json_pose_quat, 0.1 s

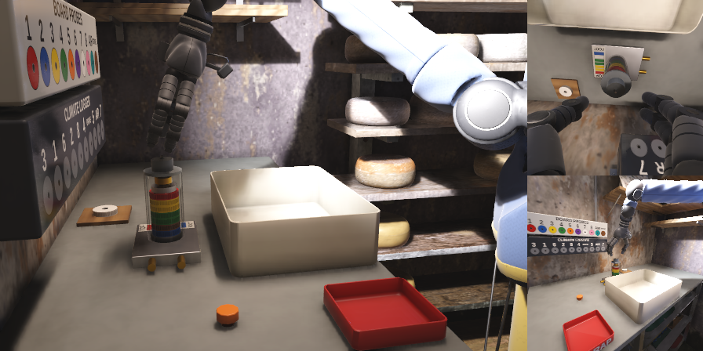R 524 -727 1087, 23 -25 -94, 73 68 -1, 87, tips 0 -56 177, 15 54 178, -15 54 178. Base. Camera 1162 -108 1222, -82 -52 -24, -53 85 -1
{"arm": {"position": [0.524, -0.727, 1.087], "rotation": [0.157, 0.392, 0.904, -0.071], "gripper": 0.087, "thumb": [0.000, -0.056, 0.177], "index": [0.015, 0.054, 0.178], "middle": [-0.015, 0.054, 0.178]}, "base": [0.000, 0.000, 0.000]}

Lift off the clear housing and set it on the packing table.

{"arm": {"position": [0.523, -0.728, 1.084], "gripper": 0.088, "middle": [-0.015, 0.055, 0.178]}}
